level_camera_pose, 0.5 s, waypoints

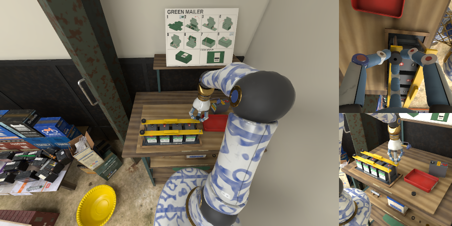R 168 548 463, 0 100 -1, -38 -1 -92, 22, tips 0 -18 146, 16 9 146, -17 9 146. Base. Camera 1549, 0 74 67, 100 0 0
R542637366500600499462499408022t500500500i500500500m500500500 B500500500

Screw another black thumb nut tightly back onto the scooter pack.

R542638366500600499462499408007t500511495i491492494m509493496
